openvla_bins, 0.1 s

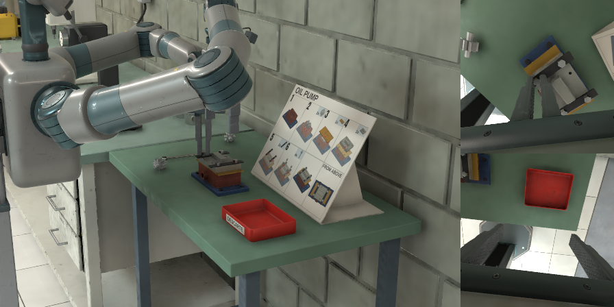R -21 -78 1761, 0 95 31, 42 28 -86, 128. L -78 -9 2149, 0 95 31, 100 2 -6, 12. Camera 756, 0 -95 -31

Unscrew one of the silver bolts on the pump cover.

128 128 128 128 128 128 255 128 128 128 128 127 128 0
